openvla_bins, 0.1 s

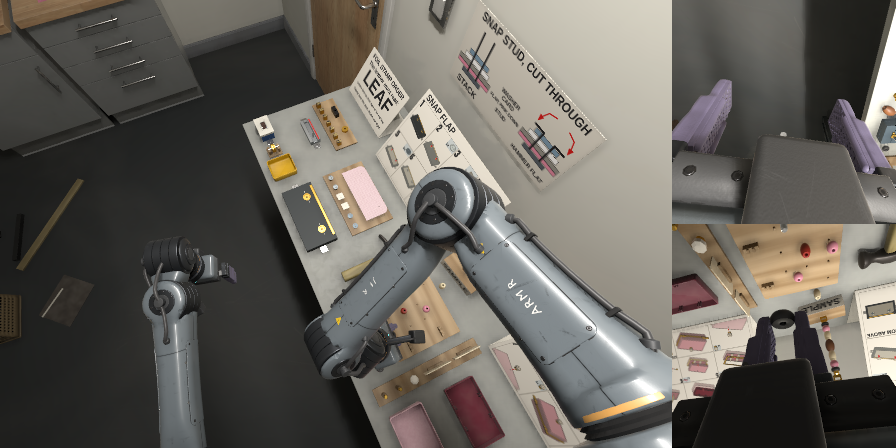R 134 259 763, 44 16 88, -36 -87 34, 21. L -300 136 783, 0 36 93, 99 -16 6, 94. Base. Camera 1043, 0 -36 -93

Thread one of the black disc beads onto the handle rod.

112 134 130 128 125 121 0 128 128 128 128 128 128 255 128 128 128
